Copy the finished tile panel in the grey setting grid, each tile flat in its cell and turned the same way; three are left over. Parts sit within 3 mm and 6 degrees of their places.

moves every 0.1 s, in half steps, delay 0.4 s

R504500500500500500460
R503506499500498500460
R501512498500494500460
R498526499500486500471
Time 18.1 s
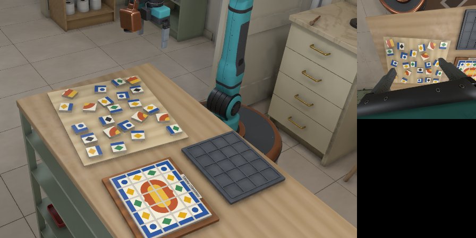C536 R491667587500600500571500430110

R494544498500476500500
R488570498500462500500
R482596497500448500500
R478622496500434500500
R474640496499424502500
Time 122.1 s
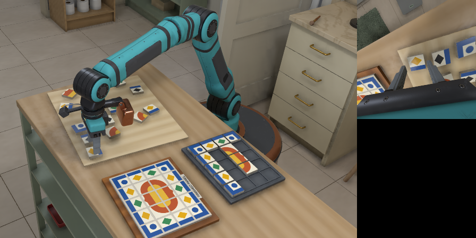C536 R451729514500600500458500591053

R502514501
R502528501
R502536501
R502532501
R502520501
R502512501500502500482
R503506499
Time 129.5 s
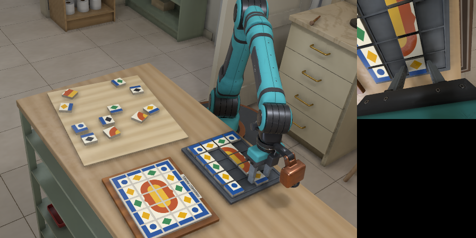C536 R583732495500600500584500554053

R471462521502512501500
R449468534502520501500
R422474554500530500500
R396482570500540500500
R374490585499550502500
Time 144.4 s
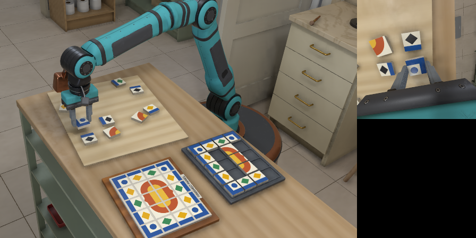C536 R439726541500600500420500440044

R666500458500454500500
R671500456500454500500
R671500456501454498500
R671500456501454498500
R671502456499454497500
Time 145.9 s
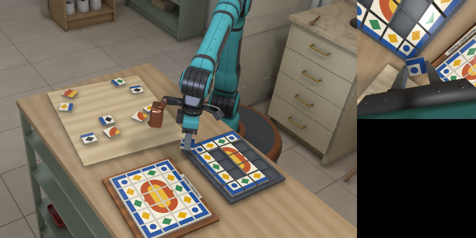C536 R533723517499600500498500400044

R669506455501452498500
R662510457501456498500
R650514461500460500500
R626520467498466499500
R600524474499472497500
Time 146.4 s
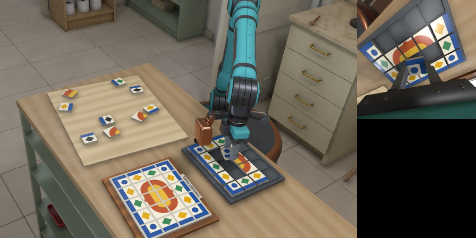C536 R567723509499600500531500405044

R569524481499482497500
R544520487501488498500
R523514491
hold
R503504497
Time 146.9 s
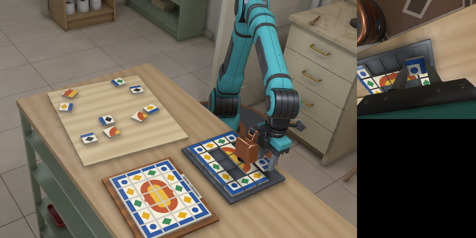C536 R591726503500600500552500415044

R503502499
hold
hold
hold
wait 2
R502512501
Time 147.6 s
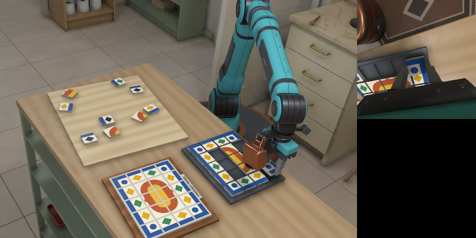C536 R594728502500600500554500416044

R502522501
R502530501
R503528499
R503522499
R503514499
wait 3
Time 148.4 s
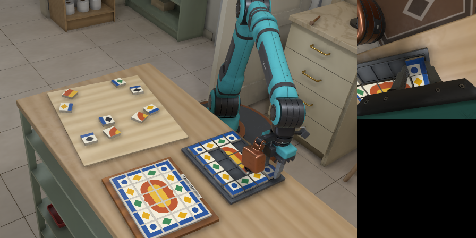C536 R594732502500600500554500416044

R503504499500500500510
R503502499500500500509
hold
hold
R502496501
R502486501
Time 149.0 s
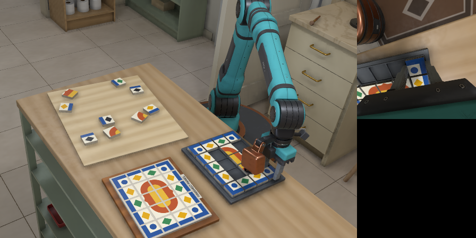C536 R594733502500600500554500416053

R499472502
R493462506
R483460517
R467464530
R447470550
R424478570499498502500
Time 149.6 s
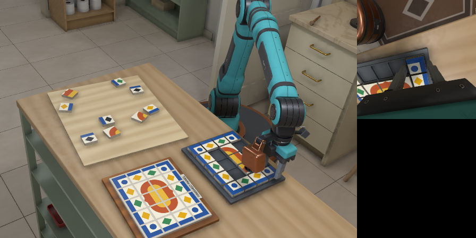C536 R593729502500600500554500416053

R404486590
R386492602
R376498611500496500500
R373500614
R372502616502496501500
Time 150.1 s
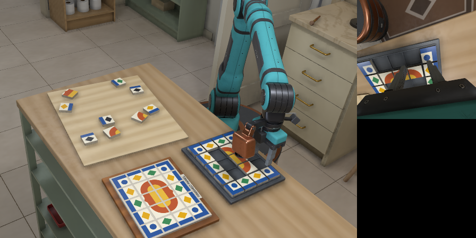C536 R582723512500600500555500416053

R372502618
R372502618501496503500
R372502618
R372500618501496503500
R372500616
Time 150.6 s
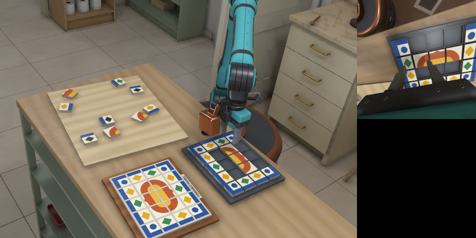C536 R556722535501600500557499418053

R372502616501496503500
R372502616
R370502617501496503500
R370500617
R370500617501496503500
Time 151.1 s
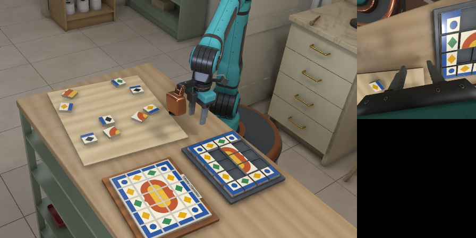C536 R530723558501600500558499419053

R370500617
R370502617501496503500
R370502617
R370502617501496503500
R370502617
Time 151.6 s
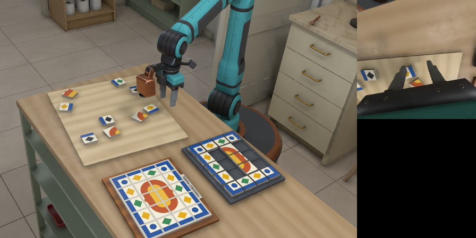C536 R503723581501600499560499420053

R373506614502496501500
R381510609
R395516595
R415522577501498503500
R436522557
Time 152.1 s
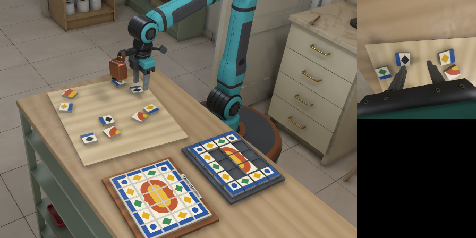C536 R477723605501600499562499422053

R458522537501498503500
R477518521
R490514509
R497510501
hold
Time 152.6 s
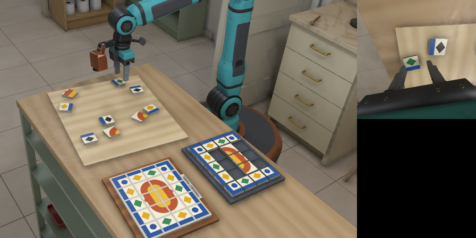C536 R460727620500600499563499423053

hold
hold
hold
hold
hold
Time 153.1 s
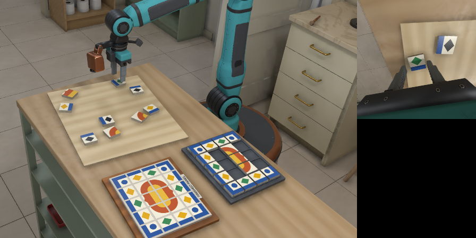C536 R458729621500600500563500423053

R504500500
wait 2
R503514497
R503528497
R503534497
R505532498
R504522500
R503512499500500500482
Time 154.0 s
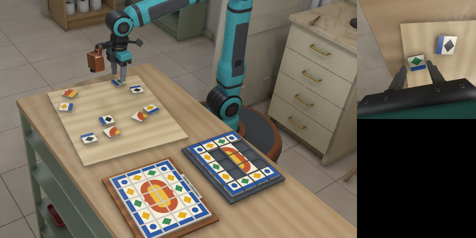C536 R459730621500600500563500423053

hold
R503502499
hold
hold
hold
